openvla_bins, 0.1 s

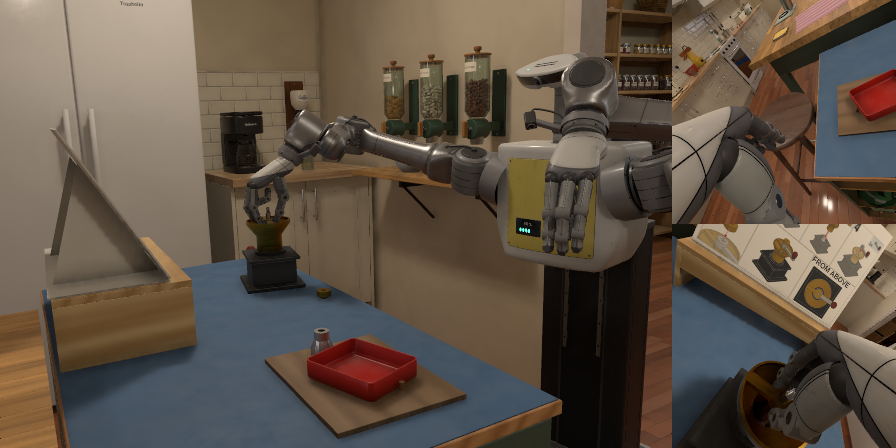R -159 -10 1357, 4 98 19, -96 9 -28, 17, tips 16 34 133, 25 67 135, 7 67 134, -11 44 64. L 325 15 828, 4 98 19, 49 -18 85, 104, tips 9 10 133, 25 -112 135, 6 -113 135, -11 -113 131. Base. Camera 390, -4 -98 -18

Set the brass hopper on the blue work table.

128 128 128 128 128 128 4 128 130 126 128 127 127 129 126 127 128 128 127 128 128 128 128 128 128 255 128 128 128 128 128 128 128 128 128 128 128 128 128 128 128
